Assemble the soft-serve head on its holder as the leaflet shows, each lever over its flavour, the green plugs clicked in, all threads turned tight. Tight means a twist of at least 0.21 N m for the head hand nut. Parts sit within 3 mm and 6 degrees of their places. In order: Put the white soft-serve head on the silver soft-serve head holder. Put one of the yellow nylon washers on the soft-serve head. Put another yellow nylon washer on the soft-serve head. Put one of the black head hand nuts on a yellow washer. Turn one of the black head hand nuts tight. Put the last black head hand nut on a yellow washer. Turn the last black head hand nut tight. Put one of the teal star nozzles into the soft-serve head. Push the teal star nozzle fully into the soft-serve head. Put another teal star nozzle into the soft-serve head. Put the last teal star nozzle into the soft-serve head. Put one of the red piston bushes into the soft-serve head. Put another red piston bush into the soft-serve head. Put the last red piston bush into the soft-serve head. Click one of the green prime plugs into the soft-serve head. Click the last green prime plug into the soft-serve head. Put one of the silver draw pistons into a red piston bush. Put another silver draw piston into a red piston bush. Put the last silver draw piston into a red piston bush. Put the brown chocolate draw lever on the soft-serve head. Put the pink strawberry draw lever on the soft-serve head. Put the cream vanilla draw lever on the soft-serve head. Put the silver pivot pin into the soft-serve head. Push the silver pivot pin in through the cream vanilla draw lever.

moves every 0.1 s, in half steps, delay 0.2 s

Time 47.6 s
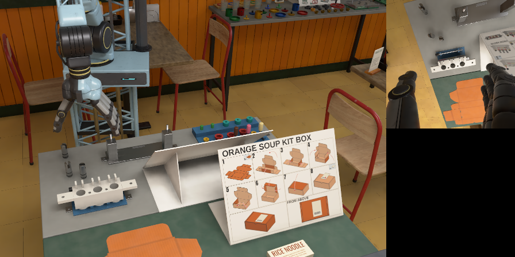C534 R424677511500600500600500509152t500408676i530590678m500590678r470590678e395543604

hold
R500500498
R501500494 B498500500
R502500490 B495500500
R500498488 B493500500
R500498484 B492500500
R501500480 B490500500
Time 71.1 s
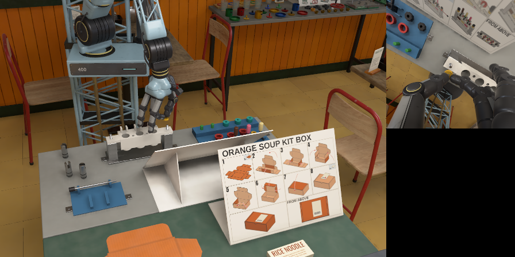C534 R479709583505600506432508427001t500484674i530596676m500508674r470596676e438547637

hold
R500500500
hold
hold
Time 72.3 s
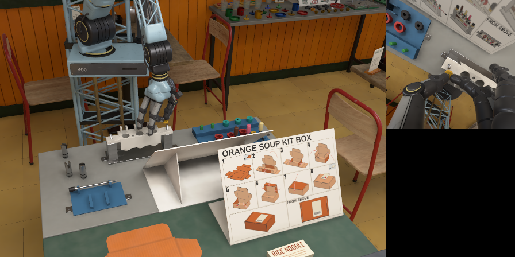C534 R480711582505600505432507427001t500484674i530596676m500508674r470596676e440547636

R509500493500500498500
R507504495
R502508498
R500510500
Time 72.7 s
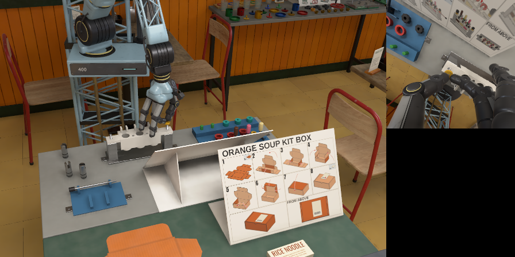C534 R481712580506600506432508427001t500484674i530596676m500508674r470596676e441548634

R500510500
R500512500
R500512500
R500508500
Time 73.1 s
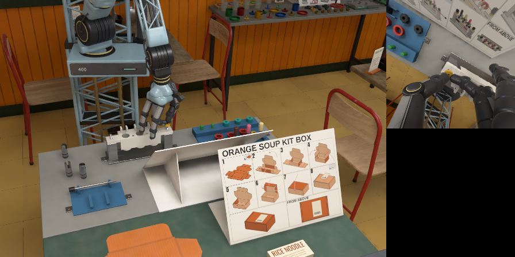C534 R481714580506600506432508427001t500484674i530596676m500508674r470596676e442549633

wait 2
Ri500499501r500499501
Rt500515493i500503499m500480490r500503499
Rt500506497i500514492m500493497r500514492
Rt500497501i500517490m500507503r500517490
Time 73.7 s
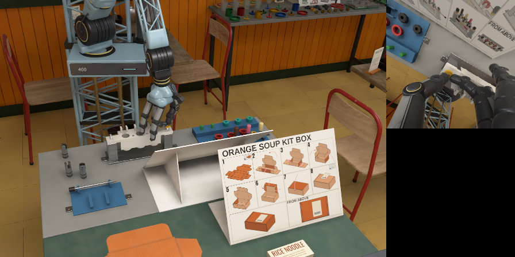C534 R481715580506600506432508427001t500484674i530596676m500508674r470596676e442550632

Rt500494502i500521487m500511504r500521487
Rt500492502i500518487m500513504r500518487
Rt500496501m500506502
R502488502500498500500t500496501m500504501
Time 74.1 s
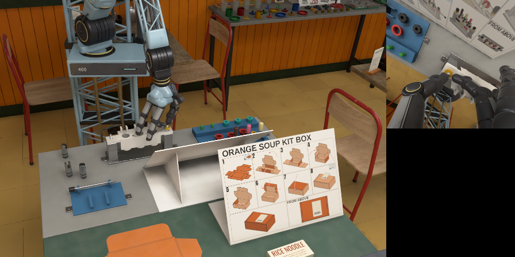C534 R481715580506600506432508427014t500480675i530620661m500517678r470620661e442550632

R506470503500494500500t500494500i500505496m500505500r500505496
R515470506500484500500
R531486509498472500500t500496500i500503497r500503497
R541500512498464500500
